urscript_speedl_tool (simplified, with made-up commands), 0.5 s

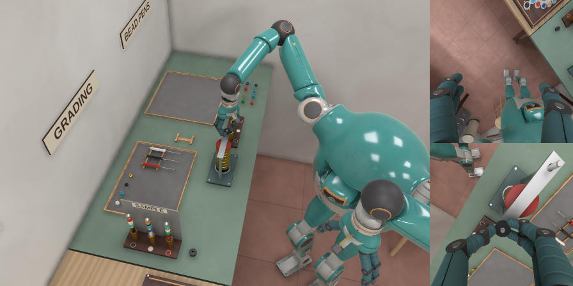R 66 1034 977, 0 100 1, -90 0 -45, 16, tips 0 -16 144, 12 17 146, -12 16 146. L 309 777 346, 0 100 0, -54 0 84, 126, tips 0 75 145, 12 -74 147, -12 -74 147. Base. Camera 1222, 1 75 66, 100 -2 0

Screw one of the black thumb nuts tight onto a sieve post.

right: speedl(in_tool([0.002, 0.001, 0.000, 0.00, 0.00, 1.04]), a=5)
right: rq_move(253)
right: set_thumb([0.000, 0.000, 0.000])
right: set_index([0.000, 0.000, 0.000])
right: set_middle([0.000, 0.000, 0.000])
left: speedl(in_tool([0.000, 0.000, 0.000, 0.00, 0.00, 0.00]), a=5)
left: rq_move(0)
left: set_thumb([0.000, 0.000, 0.000])
left: set_index([0.000, 0.000, 0.000])
left: set_middle([0.000, 0.000, 0.000])
set_base([0.000, 0.000, 0.000])
